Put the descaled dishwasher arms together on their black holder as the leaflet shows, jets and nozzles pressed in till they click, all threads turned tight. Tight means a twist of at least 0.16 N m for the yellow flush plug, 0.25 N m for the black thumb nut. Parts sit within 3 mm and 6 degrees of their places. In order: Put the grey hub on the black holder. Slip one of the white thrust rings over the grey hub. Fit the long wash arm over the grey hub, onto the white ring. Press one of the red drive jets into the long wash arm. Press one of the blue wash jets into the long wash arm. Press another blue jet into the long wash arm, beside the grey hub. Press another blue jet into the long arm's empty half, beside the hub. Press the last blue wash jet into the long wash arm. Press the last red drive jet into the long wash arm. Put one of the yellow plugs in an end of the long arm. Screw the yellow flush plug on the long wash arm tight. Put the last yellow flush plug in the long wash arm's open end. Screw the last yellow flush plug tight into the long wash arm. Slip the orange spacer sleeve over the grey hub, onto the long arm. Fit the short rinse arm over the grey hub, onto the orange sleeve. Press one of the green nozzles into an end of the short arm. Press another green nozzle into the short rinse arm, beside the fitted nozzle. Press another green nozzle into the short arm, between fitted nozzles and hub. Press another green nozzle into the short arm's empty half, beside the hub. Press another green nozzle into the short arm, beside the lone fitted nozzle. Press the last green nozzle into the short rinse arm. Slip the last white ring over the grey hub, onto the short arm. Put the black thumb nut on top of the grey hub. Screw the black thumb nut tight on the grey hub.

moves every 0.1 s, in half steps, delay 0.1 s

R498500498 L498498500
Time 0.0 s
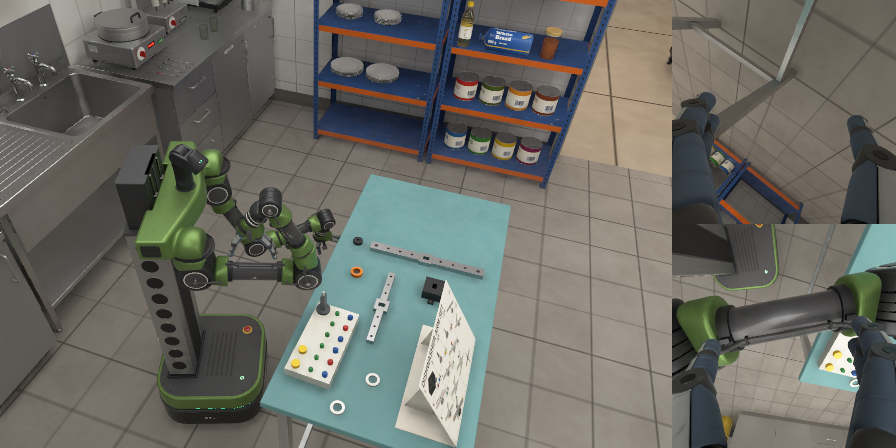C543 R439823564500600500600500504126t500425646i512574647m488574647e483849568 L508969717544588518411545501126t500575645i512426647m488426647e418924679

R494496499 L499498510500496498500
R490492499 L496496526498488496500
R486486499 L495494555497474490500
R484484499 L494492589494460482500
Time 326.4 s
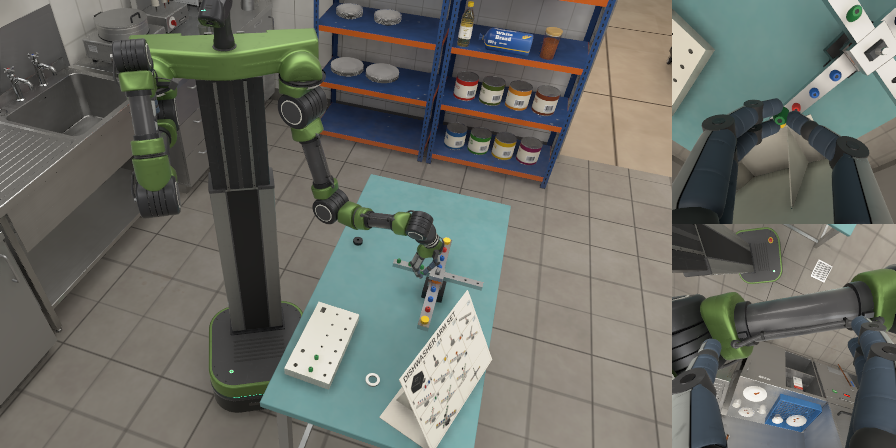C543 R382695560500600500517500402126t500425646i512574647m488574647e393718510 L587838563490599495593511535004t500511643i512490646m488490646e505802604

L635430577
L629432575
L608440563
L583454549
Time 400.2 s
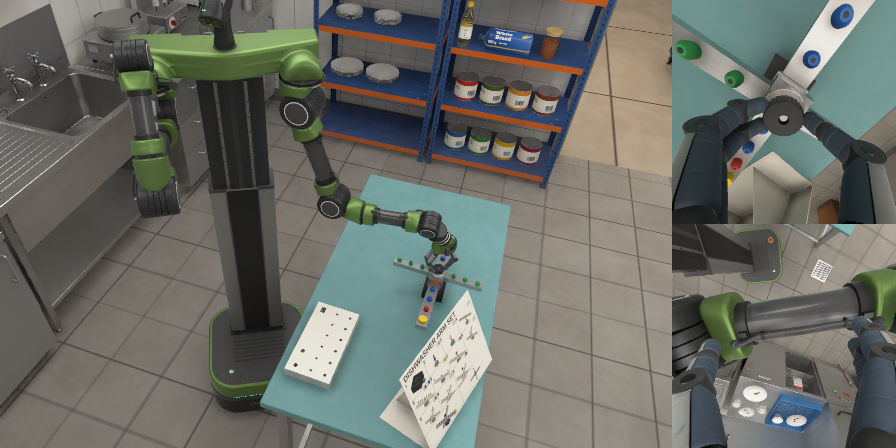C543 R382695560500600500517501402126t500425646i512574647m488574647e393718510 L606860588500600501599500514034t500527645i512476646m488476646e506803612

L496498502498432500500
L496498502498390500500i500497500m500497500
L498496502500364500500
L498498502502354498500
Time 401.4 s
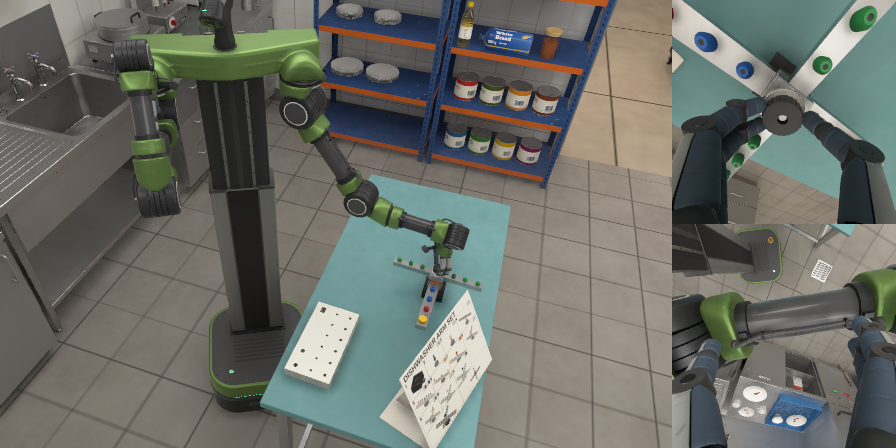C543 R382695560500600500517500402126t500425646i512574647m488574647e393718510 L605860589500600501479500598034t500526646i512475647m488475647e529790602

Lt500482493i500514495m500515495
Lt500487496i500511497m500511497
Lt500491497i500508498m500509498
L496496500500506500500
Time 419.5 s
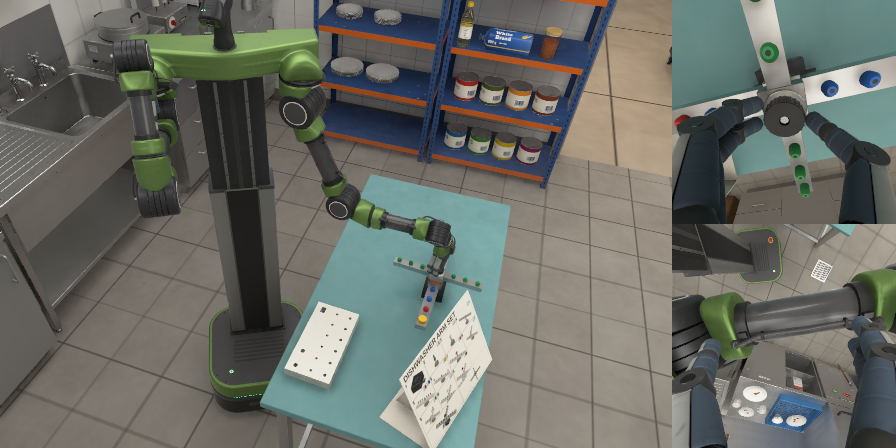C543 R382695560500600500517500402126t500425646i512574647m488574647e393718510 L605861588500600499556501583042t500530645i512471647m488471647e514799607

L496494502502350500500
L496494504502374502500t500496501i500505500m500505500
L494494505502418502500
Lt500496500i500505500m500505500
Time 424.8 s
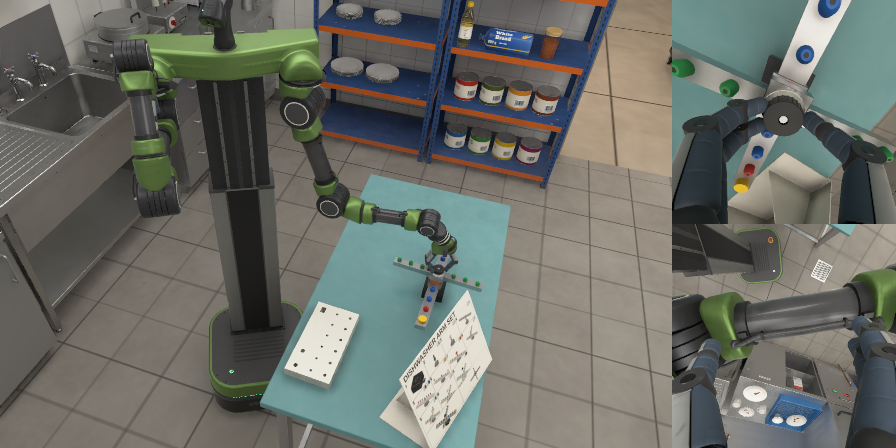C543 R382695560500600500517500402126t500425646i512574647m488574647e393718510 L606861588500600500600500496035t500527645i512476646m488475647e505803613

L496498502500416500500
L496498502500382500500i500497500m500498500
L498496502500366498500
L500498504502362498500
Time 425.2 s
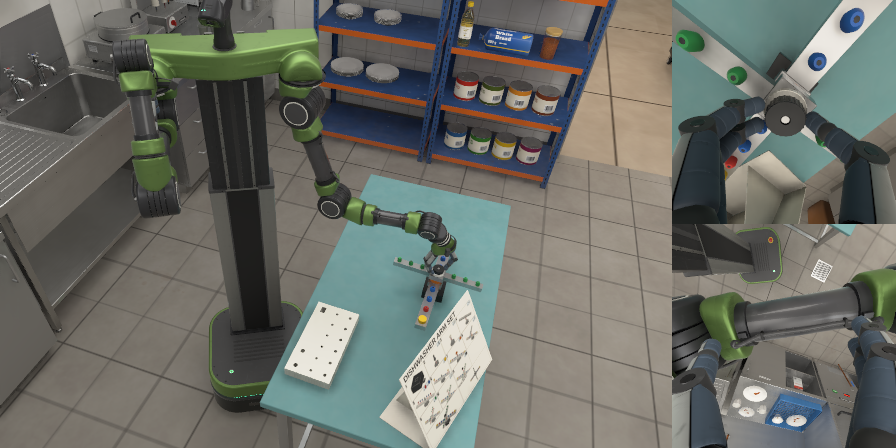C543 R382695560500600500517501402126t500425646i512574647m488574647e393718510 L605861588499600500595501530040t500529645i512473646m488472647e507802611

L500496504502360498500m500499500
L500496502502360500500
L498496502502360500500t500501500
L498496502502360500500t500501501
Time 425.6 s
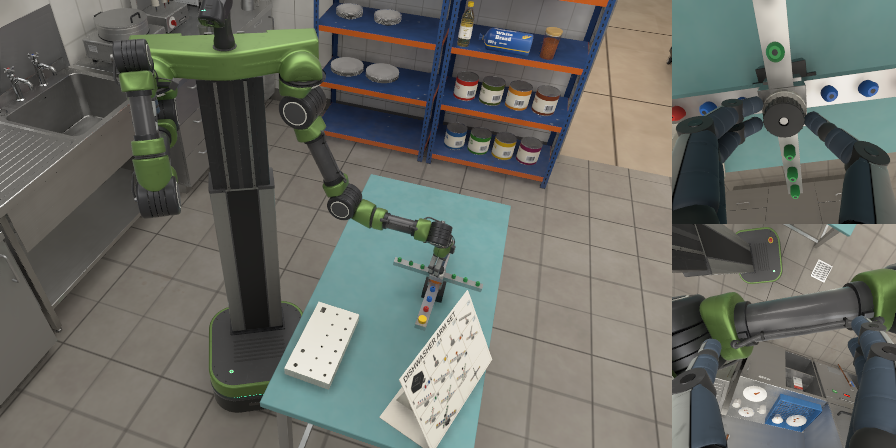C543 R382695560500600500517500402126t500425646i512574647m488574647e393718510 L605861588500600499548501588041t500529645i512471646m488471647e517798606

L496496502502366502500t500497501i500504500m500504500
L496494504502402502500i500505500m500505500
L496494504502442502500t500495500m500505500
Lt500496499
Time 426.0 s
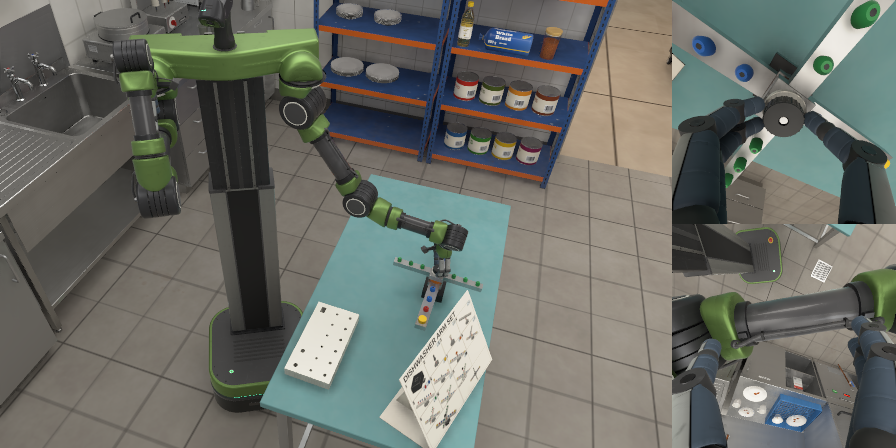C543 R382695560500600500517500402126t500425646i512574647m488574647e393718510 L605861588501600500478500597037t500528646i512474646m488474647e529790602

Lt500487496i500509498m500509498
Lt500479492i500516495m500517495
Li500517494m500517494
Lt500482494i500516495
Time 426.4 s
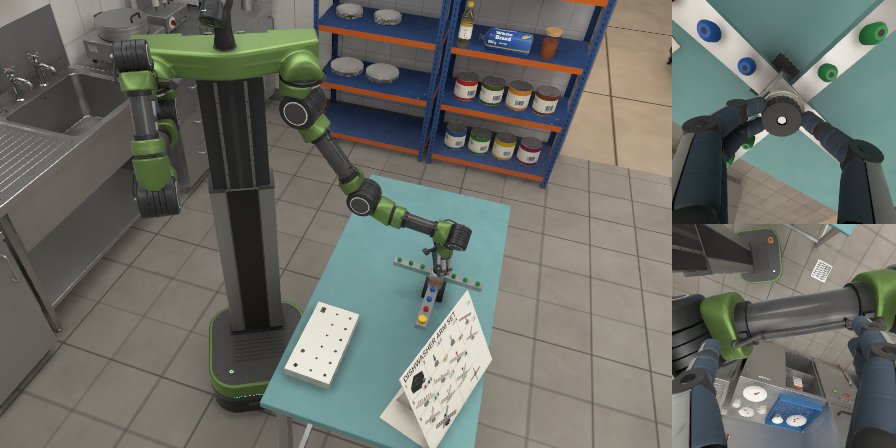C543 R382695560500600500517500402126t500425646i512574647m488574647e393718510 L605861589500600501467499595031t500524645i512476646m488475647e531789601

Lt500484495i500514496m500515496
L498496502500524500500t500485495i500513496m500514496
L498496502498564500500
L498496500498604500500m500513496
L498496500500628500500t500486496i500512497
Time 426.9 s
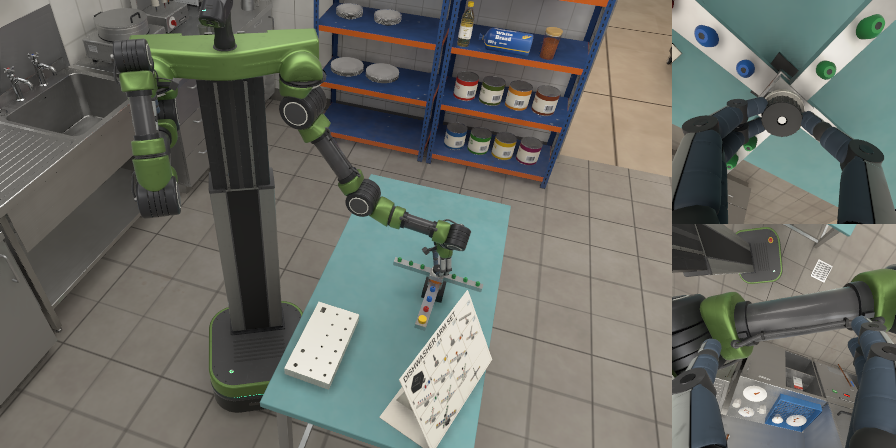C543 R382695560500600500517501402126t500425646i512574647m488574647e393718510 L605861589500600500478500598031t500524645i512476646m488476646e529790602

L498496500500638498500
L498496500502642498500
L498496500500642498500
L498496500500642498500
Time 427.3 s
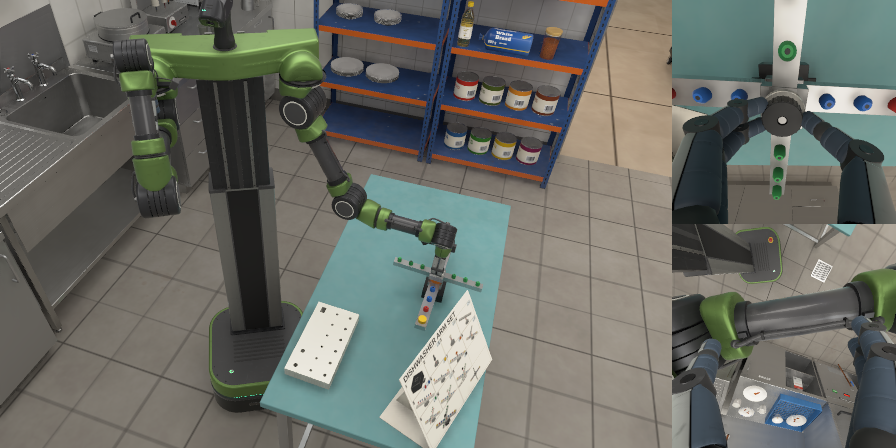C543 R382695560500600500517500402126t500425646i512574647m488574647e393718510 L606861589499600500548501588031t500525645i512476646m488476646e517797605

L498498500500642498500t500487496i500511497m500511497
L498498500498642496500i500510497
L498496500498618496500t500493499i500505499m500505499
L498496500498574496500t500499500i500500501m500499500
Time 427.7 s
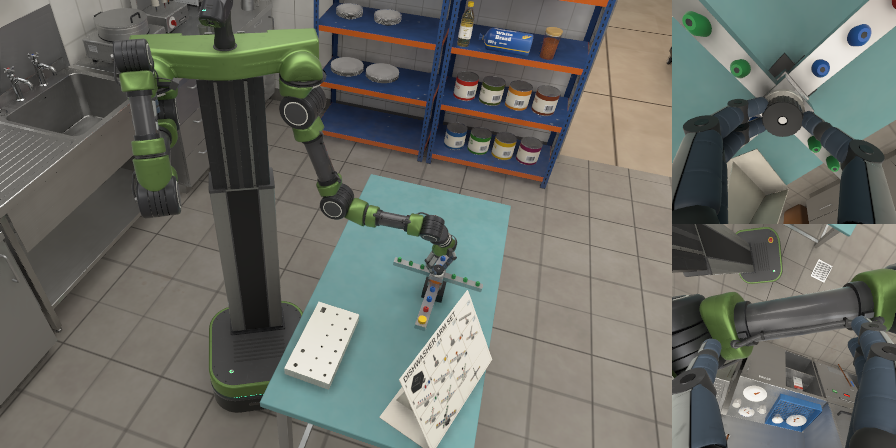C543 R382695560500600500517501402126t500425646i512574647m488574647e393718510 L606861588499600501596501528031t500525645i512476646m488476646e507802611

Lt500501500i500498500m500498500
Lt500502500i500497500m500497500
L496498502498480500500t500503499i500497499m500496499
L496500502498436500500m500497500
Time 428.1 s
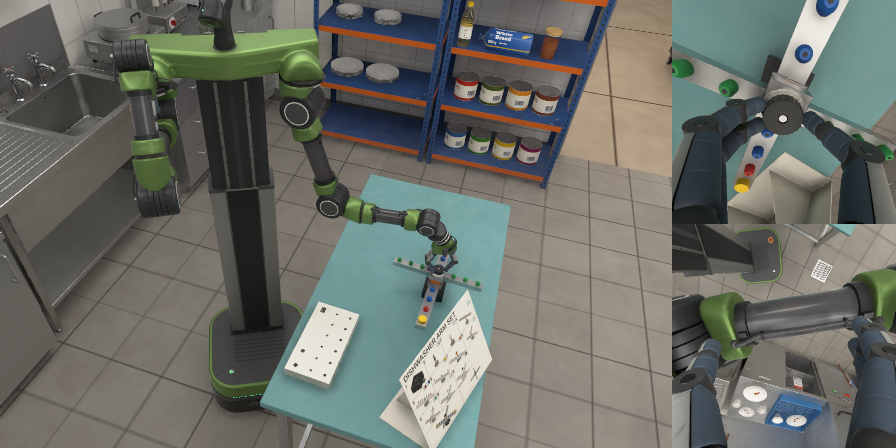C543 R382695560500600500517500402126t500425646i512574647m488574647e393718510 L606861588500600500600500496036t500527645i512474647m488474647e505803613

L496500504500396500500t500502500
L498498502500372500500
L500496504502364498500
L500496502502360498500i500499500
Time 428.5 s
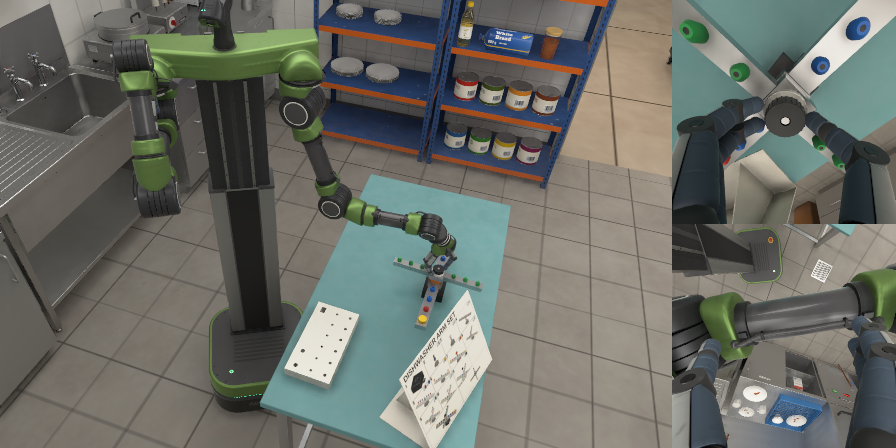C543 R382695560500600500517500402126t500425646i512574647m488574647e393718510 L605861588499600499592501539041t500530645i512472646m488471647e508802611

L500496502502360498500
L498496502502360500500
L498496504502360502500
L496494502502360502500
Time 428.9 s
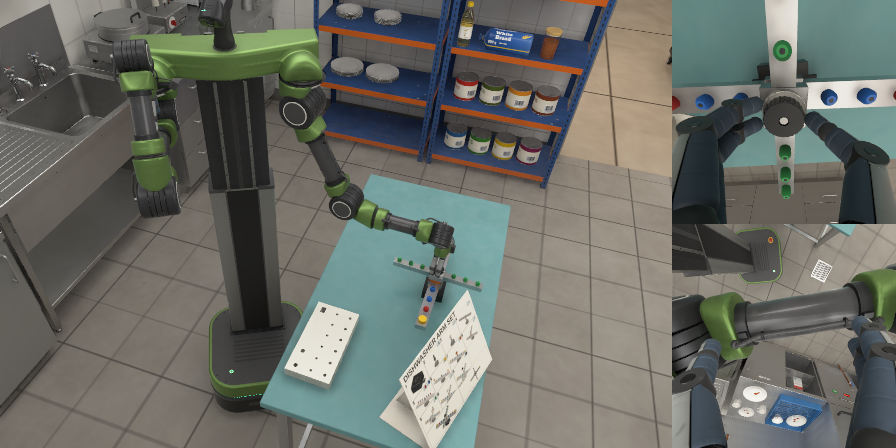C543 R382695560500600500517500402126t500425646i512574647m488574647e393718510 L605862588501600499539501592042t500530645i512471646m488471647e518797605

L496494504502382502500t500496500i500505500m500505500
L496494504502422502500
Lt500496500m500505500
Lt500497500
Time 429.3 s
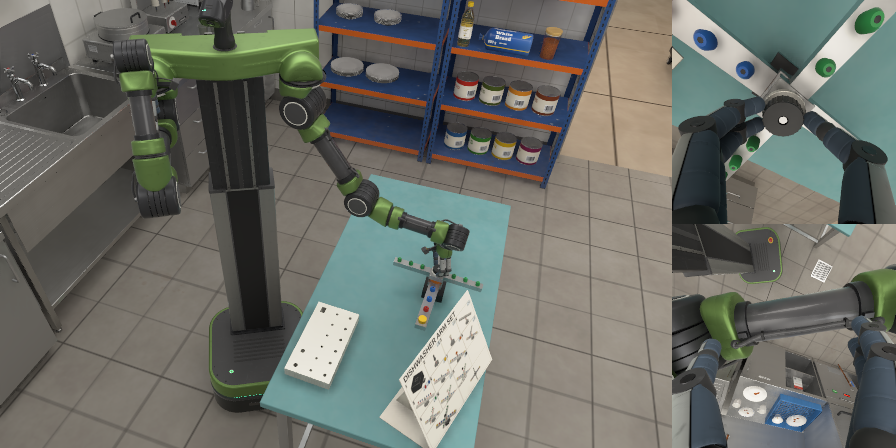C543 R382695560500600500517500402126t500425646i512574647m488574647e393718510 L605861588501600500473500596036t500527645i512474646m488474647e530790602

L496498502500520500500t500488496i500508497m500509497
L496498500498564500500t500480492i500515495m500516494
L498498500498604500500t500481492i500516495m500517494
L498496500500628500500t500482493
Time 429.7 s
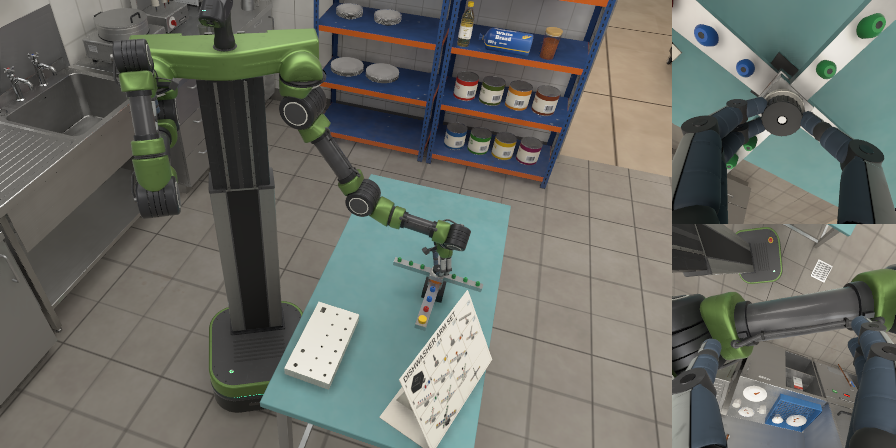C543 R382695560500600500517500402126t500425646i512574647m488574647e393718510 L605861589500600500478500598030t500524644i512476646m488476646e529790602

L498496500502638500500t500482494m500516495
L498496500502642498500
L498496500500644498500t500481493i500516495m500517495
L498496500500644498500
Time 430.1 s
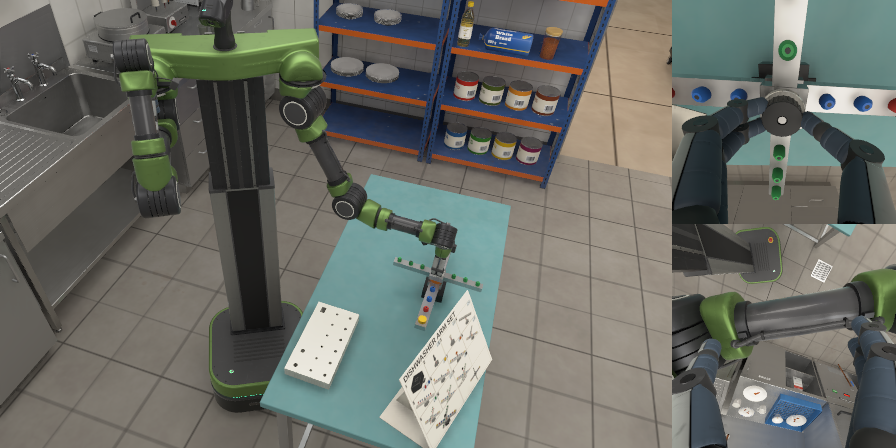C543 R382695560500600500517500402126t500425646i512574647m488574647e393718510 L606861588499600500548500588030t500524644i512477646m488476646e517797605

L498496500500644498500t500481494i500515496m500516496
L496496500500642496500
L498496502500618496500t500491497i500507498m500508498
L498496502498576496500t500499500i500500499m500500499
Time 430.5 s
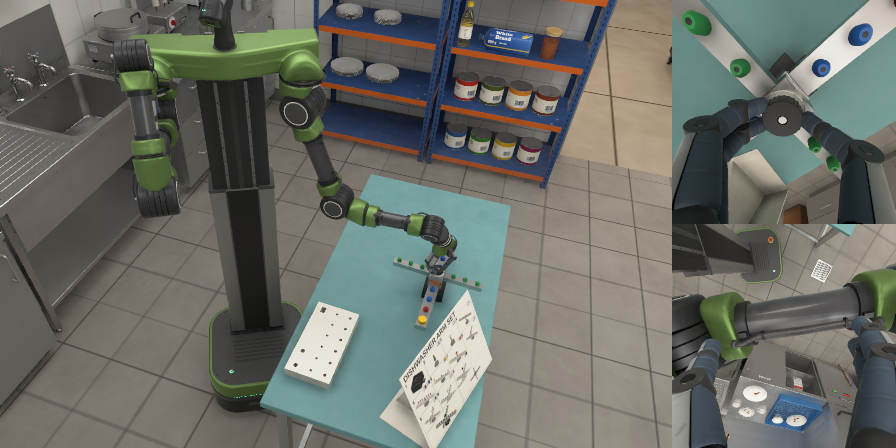C543 R382695560500600500517501402126t500425646i512574647m488574647e393718510 L606861588498600500596501528030t500524644i512477646m488477647e507802611

Lt500501500i500498500m500498500
Lt500502500i500497500m500497500
Li500497500m500497500
hold
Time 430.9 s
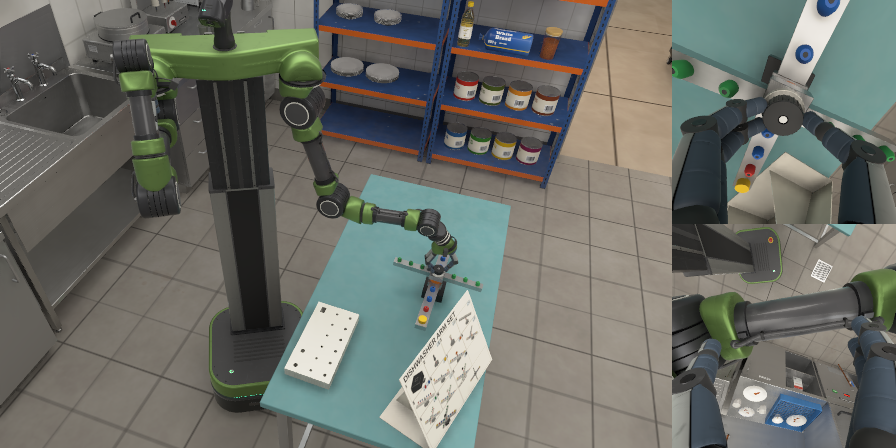C543 R382695560500600500517501402126t500425646i512574647m488574647e393718510 L606861588500600500600500496035t500527645i512475646m488475646e505803613

Lt500501500
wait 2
Li500499500m500499500
L498498502500476500500t500501500m500498500
L496498502500436500500t500502500i500498500
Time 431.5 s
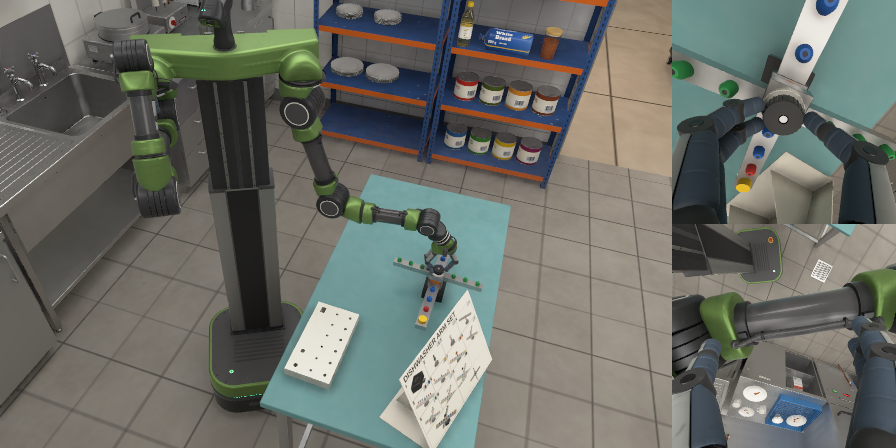C543 R382695560500600500517500402126t500425646i512574647m488574647e393718510 L606861588500600500600500495038t500528645i512472646m488472646e505803613

L496498502500396500500t500502501
L498496502502372498500
L500496502502364498500
L500496502502360498500
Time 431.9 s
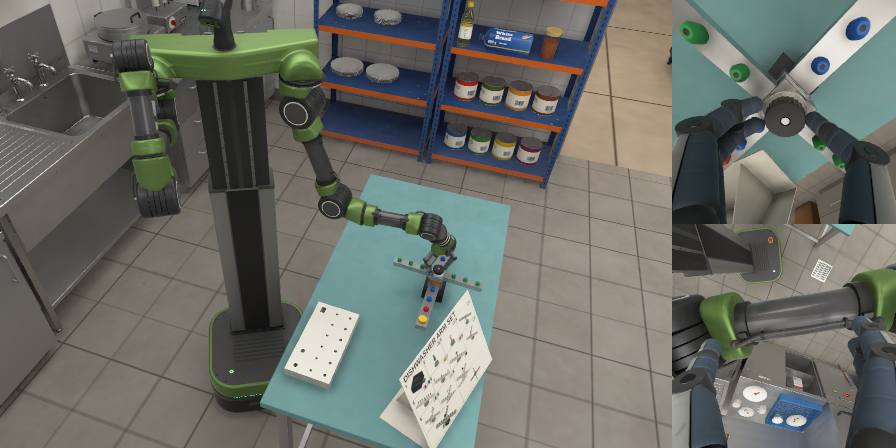C543 R382695560500600500517500402126t500425646i512574647m488574647e393718510 L605861588499600499592501539042t500530645i512471646m488471647e508802611

L500496502502360498500
L498496504502360500500
L498496504502360500500
L496496502502360502500
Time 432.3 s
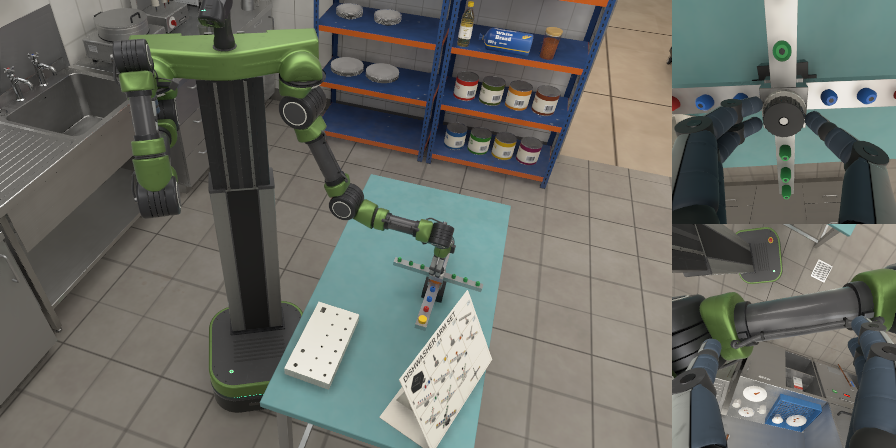C543 R382695560500600500517501402126t500425646i512574647m488574647e393718510 L605862588501600499539500592042t500530646i512471646m488471647e518797605

L496494502502382502500t500495500i500504501m500505500
L496494502502422502500
Lt500495500i500504500m500505500
Lt500498499i500501499m500501499
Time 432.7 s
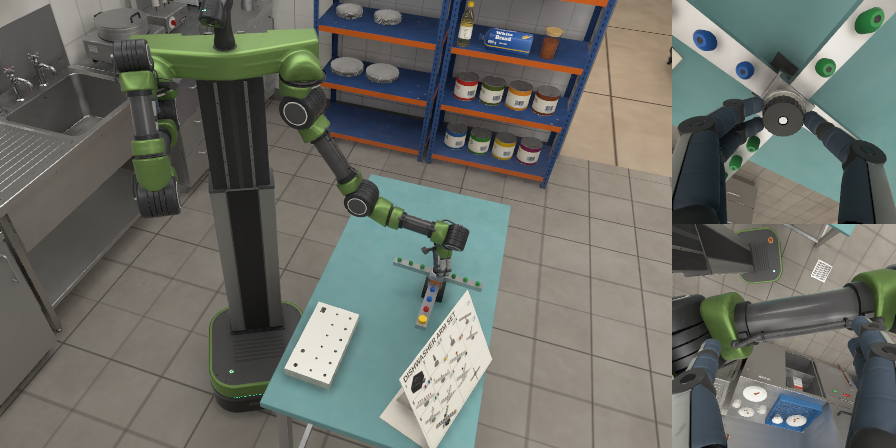C543 R382695560500600500517500402126t500425646i512574647m488574647e393718510 L605861588501600501473500596037t500527646i512473647m488474647e530790602

Lt500489497i500507498m500508498
Lt500481493i500513496m500514496
Lt500478491i500517495m500518494
Lt500481492i500515495
